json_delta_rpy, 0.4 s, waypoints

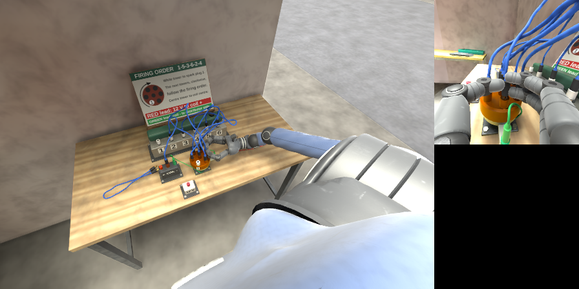R 629 -387 132, 43 90 0, 90 -43 5, 2, tips 0 -15 159, 15 6 162, -15 14 161. Base. Head -38 50. Camera 113 -58 899, 51 -40 -77, -62 -78 0

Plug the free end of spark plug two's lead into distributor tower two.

{"arm": {"position": {"x": -2.6, "y": 0.6, "z": -13.9}, "rotation": {"roll": 0.2, "pitch": 0.3, "yaw": 0.0}, "grip": 0.00, "thumb": {"thumb_x": 0.0, "thumb_y": 20.0, "thumb_z": -13.0}, "index": {"index_x": 0.0, "index_y": -17.1, "index_z": -11.2}, "middle": {"middle_x": 0.0, "middle_y": -17.0, "middle_z": -10.0}}, "base": {"forward": -0.1, "left": 0.0, "turn_left": 0.0}}
